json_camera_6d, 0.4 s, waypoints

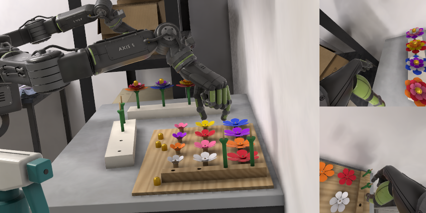R 134 21 1183, 10 97 24, 88 3 -47, 21, tips 15 21 125, 15 73 126, 6 43 74, -10 41 66, -22 39 60. L -108 -212 1933, 10 97 24, -80 22 -56, 96, tips 15 12 123, 21 -106 124, 4 -106 125, -13 -107 122, -28 -104 102. Base. Camera 482, -10 -97 -24
{"right": {"position": [0.134, 0.021, 1.183], "rotation": [0.458, -0.257, 0.851, 0.884, 0.028, -0.467], "gripper": 0.021, "thumb": [0.015, 0.021, 0.125], "index": [0.015, 0.073, 0.126], "middle": [0.006, 0.043, 0.074], "ring": [-0.010, 0.041, 0.066], "little": [-0.022, 0.039, 0.060]}, "left": {"position": [-0.108, -0.212, 1.933], "rotation": [0.594, 0.137, -0.792, -0.798, 0.219, -0.561], "gripper": 0.096, "thumb": [0.015, 0.012, 0.123], "index": [0.021, -0.106, 0.124], "middle": [0.004, -0.106, 0.125], "ring": [-0.013, -0.107, 0.122], "little": [-0.028, -0.104, 0.102]}, "base": [0.000, 0.000, 0.000]}

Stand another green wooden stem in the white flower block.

{"right": {"position": [0.152, 0.032, 1.161], "rotation": [0.528, -0.252, 0.811, 0.843, 0.042, -0.536], "gripper": 0.022, "thumb": [0.015, 0.021, 0.125], "index": [0.015, 0.072, 0.126], "middle": [0.007, 0.043, 0.073], "ring": [-0.010, 0.041, 0.065], "little": [-0.021, 0.039, 0.059]}, "left": {"position": [-0.108, -0.212, 1.933], "rotation": [0.594, 0.136, -0.793, -0.798, 0.219, -0.561], "gripper": 0.096, "thumb": [0.015, 0.012, 0.123], "index": [0.021, -0.106, 0.124], "middle": [0.004, -0.106, 0.125], "ring": [-0.013, -0.107, 0.122], "little": [-0.028, -0.104, 0.102]}, "base": [0.000, 0.000, 0.000]}
